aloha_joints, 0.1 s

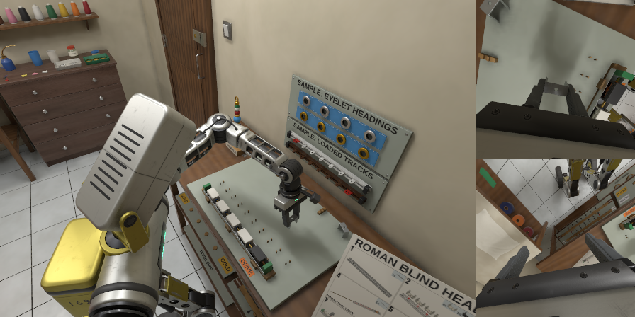R joints 145 73 -102 122 -53 115 -124, 270 -300 315, 0 0 -100, 0 100 0, 110. L joints 104 43 -108 95 -80 71 -7, 496 180 112, 10 -14 -99, -83 -55 -1, 40. Torso joints 354. Base. Camera 259 -367 862, 8 77 -64, 99 -11 -1
[1.817, 0.754, -1.881, 1.656, -1.389, 1.246, -0.129, 0.37, 2.525, 1.282, -1.773, 2.134, -0.924, 2.010, -2.168, 1.00, 0.354, 0.000, 0.000, 0.000]

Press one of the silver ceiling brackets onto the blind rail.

[1.852, 0.816, -1.896, 1.881, -1.429, 1.230, -0.008, 0.29, 2.526, 1.281, -1.773, 2.133, -0.925, 2.010, -2.169, 1.00, 0.354, 0.000, 0.000, 0.000]
